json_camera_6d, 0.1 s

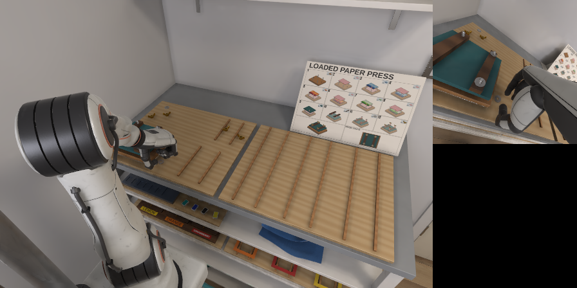R -214 65 1019, 7 74 67, 59 -57 57, 15, tips 24 41 155, 24 93 157, 9 61 106, -14 57 93, -30 55 85. Base. Camera 742, -5 -75 -66
{"arm": {"position": [-0.214, 0.065, 1.019], "rotation": [-0.805, -0.355, 0.475, 0.589, -0.570, 0.573], "gripper": 0.015, "thumb": [0.024, 0.041, 0.155], "index": [0.024, 0.093, 0.157], "middle": [0.009, 0.061, 0.106], "ring": [-0.014, 0.057, 0.093], "little": [-0.030, 0.055, 0.085]}, "base": [0.000, 0.000, 0.000]}

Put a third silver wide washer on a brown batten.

{"arm": {"position": [-0.216, 0.064, 1.027], "rotation": [-0.805, -0.355, 0.475, 0.589, -0.570, 0.573], "gripper": 0.015, "thumb": [0.025, 0.041, 0.155], "index": [0.024, 0.092, 0.157], "middle": [0.009, 0.062, 0.106], "ring": [-0.014, 0.056, 0.093], "little": [-0.030, 0.056, 0.084]}, "base": [0.000, 0.000, 0.000]}
